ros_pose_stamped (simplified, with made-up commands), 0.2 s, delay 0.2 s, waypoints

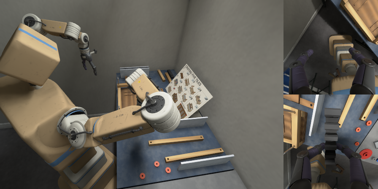R 301 -340 213, 0 0 -100, -47 -88 0, 23, tips 0 -21 145, 0 19 146. L 384 203 292, 0 0 -100, 0 -100 0, 100, tips 0 59 146, 0 -58 147. Base. Camera -59 -591 821, 60 43 -68, 60 -80 2
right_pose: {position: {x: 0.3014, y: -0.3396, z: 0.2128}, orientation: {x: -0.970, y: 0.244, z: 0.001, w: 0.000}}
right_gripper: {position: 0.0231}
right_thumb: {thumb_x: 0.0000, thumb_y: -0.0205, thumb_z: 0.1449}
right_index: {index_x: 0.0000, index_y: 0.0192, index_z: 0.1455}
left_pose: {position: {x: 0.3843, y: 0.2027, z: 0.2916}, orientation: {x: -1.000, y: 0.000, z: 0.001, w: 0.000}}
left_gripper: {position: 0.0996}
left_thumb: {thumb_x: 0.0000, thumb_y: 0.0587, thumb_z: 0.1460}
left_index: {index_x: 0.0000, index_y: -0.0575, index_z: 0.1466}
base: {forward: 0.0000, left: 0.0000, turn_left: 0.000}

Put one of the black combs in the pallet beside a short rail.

right_pose: {position: {x: 0.3278, y: -0.2972, z: 0.2131}, orientation: {x: -0.970, y: 0.244, z: 0.000, w: 0.000}}
right_gripper: {position: 0.0084}
right_thumb: {thumb_x: 0.0000, thumb_y: 0.0057, thumb_z: 0.1332}
right_index: {index_x: 0.0000, index_y: -0.0180, index_z: 0.1255}
left_pose: {position: {x: 0.3841, y: 0.2024, z: 0.2918}, orientation: {x: -1.000, y: 0.000, z: 0.000, w: 0.000}}
left_gripper: {position: 0.0997}
left_thumb: {thumb_x: 0.0000, thumb_y: 0.0595, thumb_z: 0.1460}
left_index: {index_x: 0.0000, index_y: -0.0580, index_z: 0.1463}
base: {forward: 0.0000, left: -0.0001, turn_left: 0.001}
